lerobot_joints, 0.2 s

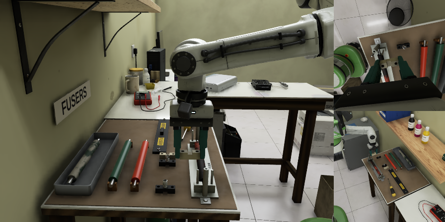R joints -88 78 105 96 -77 -77 78, 685 272 103, 0 -1 -100, 100 3 0, 47. Torso joints 423. Base. Camera 698 876 398, 7 -95 -31, -100 -7 0
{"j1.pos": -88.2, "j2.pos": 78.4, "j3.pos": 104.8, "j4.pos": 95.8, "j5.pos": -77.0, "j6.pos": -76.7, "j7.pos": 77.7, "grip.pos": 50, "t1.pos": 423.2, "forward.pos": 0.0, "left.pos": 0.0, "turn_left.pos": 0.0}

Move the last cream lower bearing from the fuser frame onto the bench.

{"j1.pos": -81.3, "j2.pos": 76.4, "j3.pos": 103.4, "j4.pos": 89.6, "j5.pos": -76.3, "j6.pos": -76.7, "j7.pos": 76.9, "grip.pos": 40, "t1.pos": 423.1, "forward.pos": 0.1, "left.pos": 0.1, "turn_left.pos": 0.0}
